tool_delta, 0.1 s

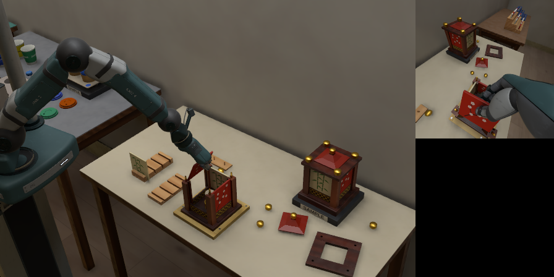R -96 1133 1427, -2 85 53, 70 39 -60, 2, tips 16 38 125, 24 56 125, 7 55 125. Base. Camera 1361, -4 59 81, 100 7 0

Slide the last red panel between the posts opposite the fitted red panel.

R500502501500500500498t500506498i499497499m500498499 B500500500
